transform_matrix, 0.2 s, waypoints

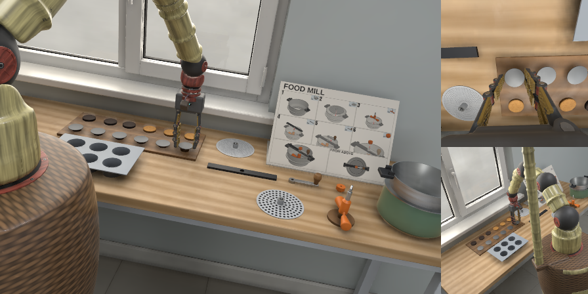R 729 114 46, -1 0 -100, -47 89 0, 50. Base. Camera -222 -603 668, 76 46 -47, 57 -81 13
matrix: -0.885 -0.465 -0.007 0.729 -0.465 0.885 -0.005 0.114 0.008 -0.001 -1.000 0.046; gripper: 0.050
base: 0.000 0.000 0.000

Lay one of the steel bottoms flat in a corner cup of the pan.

matrix: -0.885 -0.465 -0.007 0.716 -0.465 0.885 -0.004 0.117 0.008 0.000 -1.000 0.068; gripper: 0.048
